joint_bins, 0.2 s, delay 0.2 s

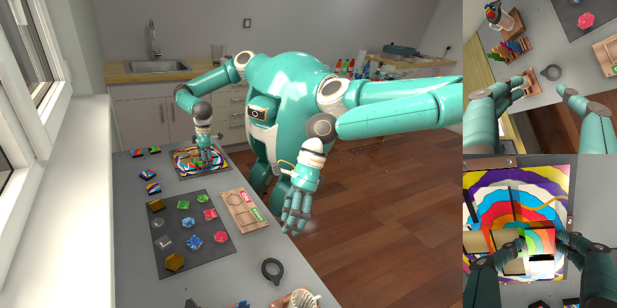R joints 64 42 -60 122 66 -99 6, 345 -91 26, 0 0 -100, 19 98 0, 51, tips 0 -34 145, 12 34 146, -12 34 146. L joints 61 113 -58 140 -112 63 -72, 379 407 165, 42 19 -89, -56 -72 -42, 52, tips 0 35 145, 12 -34 146, -12 -34 146. Torso joints 467. Base. Camera 726 634 598, -49 -68 -54, -83 56 6

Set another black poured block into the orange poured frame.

131 129 129 129 132 127 130 108 128 128 128 128 127 128 128 127 128 128 128 128 128 128 128 128 105 128 128 128 128 128 128 128 128 128 128 128 128 128
